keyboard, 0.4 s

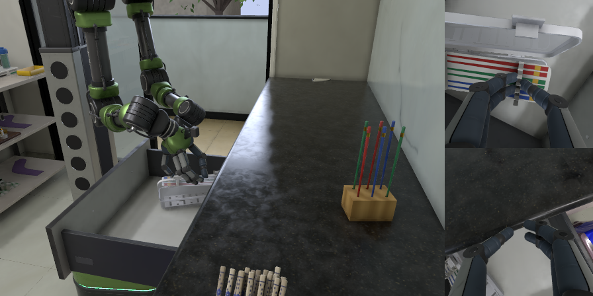R -67 479 858, 50 82 -29, -49 0 -87, 17, tips 0 -17 146, 12 16 146, -12 16 146. L -171 616 1102, 5 97 -24, -98 0 -21, 2, tips 0 9 145, 12 -9 146, -12 -10 146. Base. Camera 727, 0 42 91, 100 1 0

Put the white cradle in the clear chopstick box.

L> f44 q1 x2
